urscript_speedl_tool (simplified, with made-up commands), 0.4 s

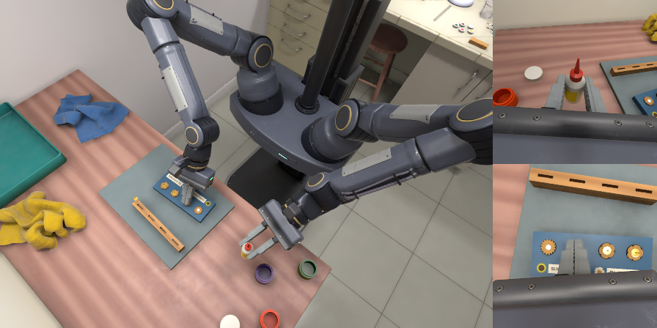R -129 793 342, -23 87 -44, -89 0 46, 0. L 44 704 180, -76 44 -48, -54 0 84, 26. Base. Camera 841, 5 86 50, 100 -5 0

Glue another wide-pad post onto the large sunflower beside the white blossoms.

right: speedl(in_tool([-0.002, -0.001, 0.001, 0.00, 0.00, -0.01]), a=5)
right: rq_move(199)
left: speedl(in_tool([0.000, 0.000, 0.000, 0.00, 0.00, 0.00]), a=5)
left: rq_move(202)
set_base([0.000, 0.000, 0.000])
